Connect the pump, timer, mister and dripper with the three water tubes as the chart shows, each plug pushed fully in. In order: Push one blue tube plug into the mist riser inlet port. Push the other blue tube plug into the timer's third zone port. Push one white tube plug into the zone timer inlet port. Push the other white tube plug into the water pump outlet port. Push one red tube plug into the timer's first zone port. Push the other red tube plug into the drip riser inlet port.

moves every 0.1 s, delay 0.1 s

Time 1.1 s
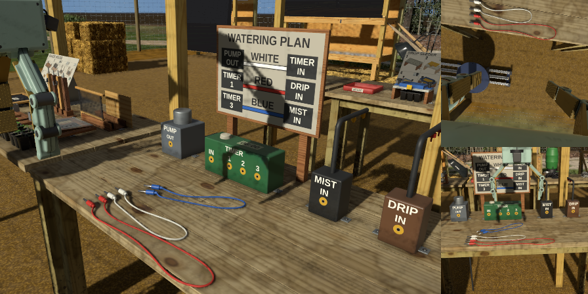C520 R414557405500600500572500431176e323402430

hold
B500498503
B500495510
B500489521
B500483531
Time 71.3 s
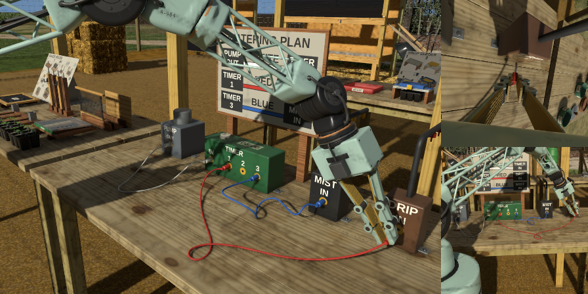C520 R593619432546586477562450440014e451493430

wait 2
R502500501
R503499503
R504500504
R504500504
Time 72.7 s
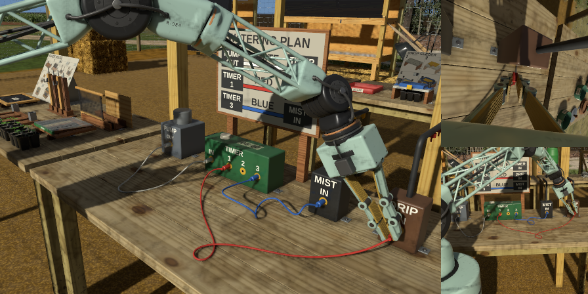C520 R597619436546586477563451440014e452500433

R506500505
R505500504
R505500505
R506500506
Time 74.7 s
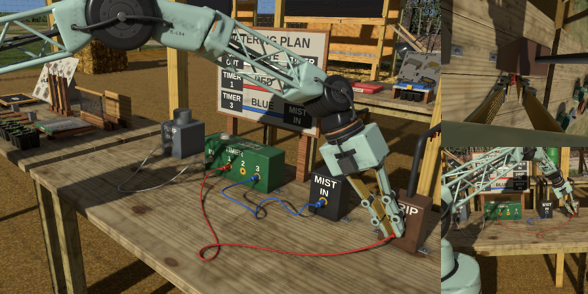C520 R600619439547585476561449440014e453504435

R500500499500500500518
R500500499
hold
R500500500500500500500
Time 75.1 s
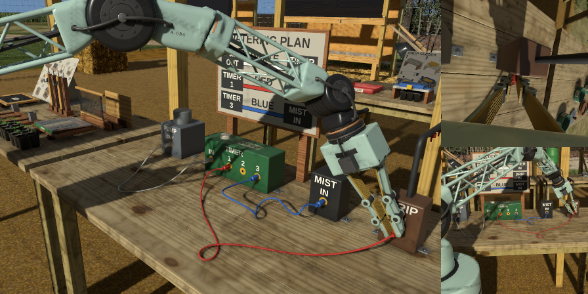C520 R600619439547585477562450440016e453504434

hold
hold
R499498500
R495492500500500501500
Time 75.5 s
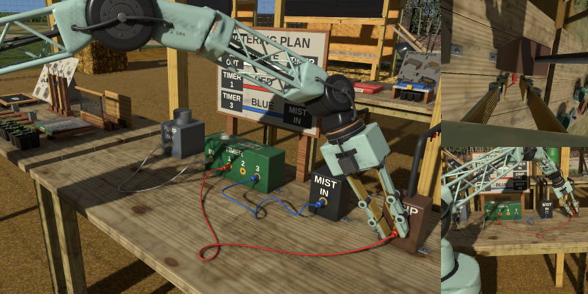C520 R600619439547585477562450440032e453504434

R487483500
R476473497
R466467492
R460467485
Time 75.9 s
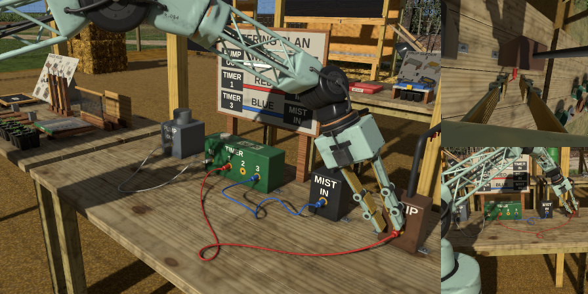C520 R593611438547585477562449440032e447485433

R460472481
R464478481
R473485484
R482492488500501503500
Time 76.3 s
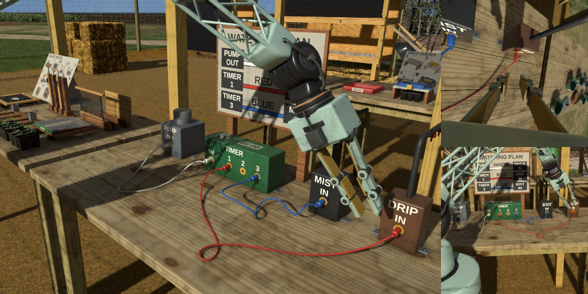C520 R577599431548585478562449440032e437464429

R490496492
R496499497
hold
hold
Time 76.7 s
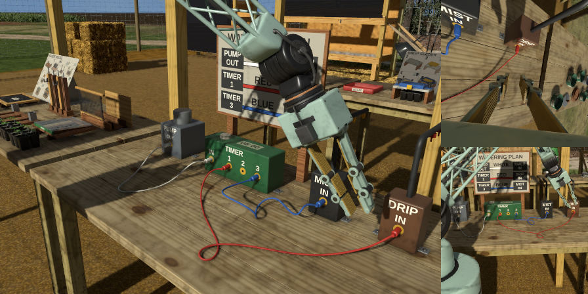C520 R573598428547585478562450440032e436461427

hold
hold
hold
hold
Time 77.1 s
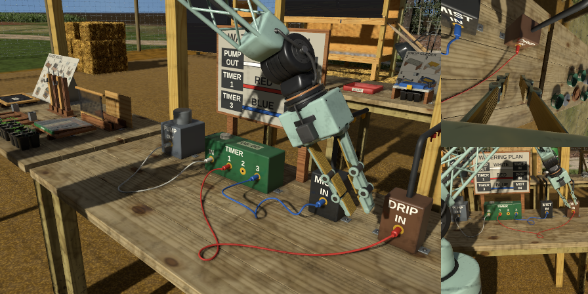C520 R573598428546586477562450440032e436462428

hold
hold
hold
hold
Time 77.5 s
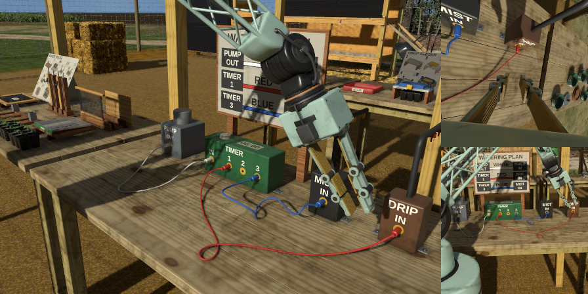C520 R573598428546586477562450440032e436462428

hold
hold
hold
hold
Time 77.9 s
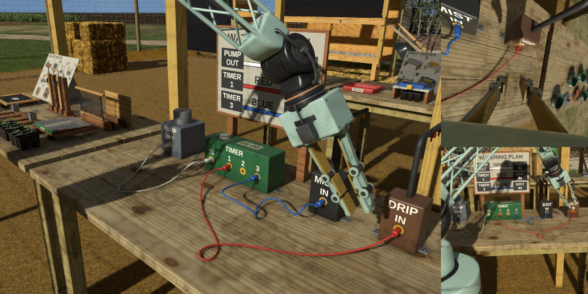C520 R573598428546586477562450440032e436462428

done
